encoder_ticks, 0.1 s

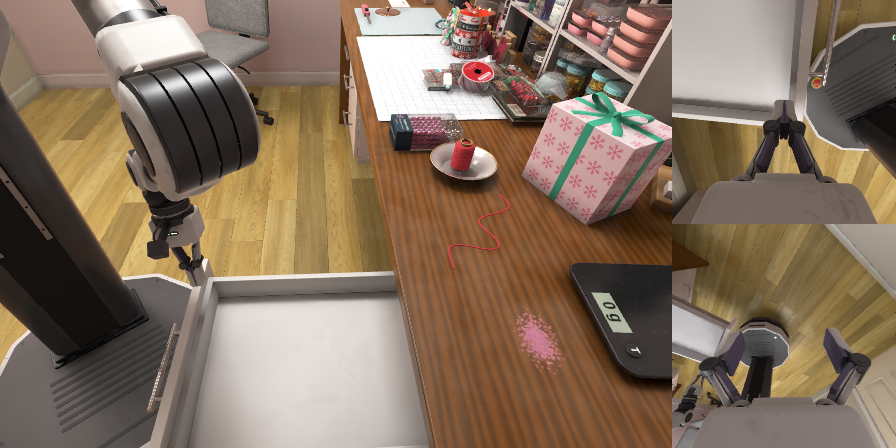R joints 119 0 68 0 -50 0, 679 -248 939, 0 0 -100, 0 -100 0, 96. L joints 72 1 131 -4 76 -35, 229 239 638, 28 -6 -96, -56 -82 -12, 0. Torso joints 670. Camera 727 167 1197, -56 45 -69, 62 78 1
3398,2048,2822,2047,1474,2049,96,2862,2056,3539,2005,2913,1653,0,670

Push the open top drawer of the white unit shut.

3398,2048,2822,2047,1474,2049,96,2729,1921,3487,2162,3067,1689,0,670
